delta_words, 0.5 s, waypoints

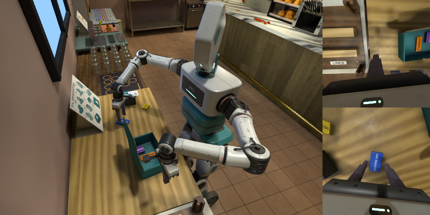R -285 946 1034, 0 100 1, -26 1 -97, 68. L 26 812 462, 0 100 0, -41 0 91, 0. Base. Camera 1008, 0 64 77, 100 0 0

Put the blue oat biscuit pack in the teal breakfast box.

R down 46 away 2 cw 1 close 6 L right 0 open 1 B500500500
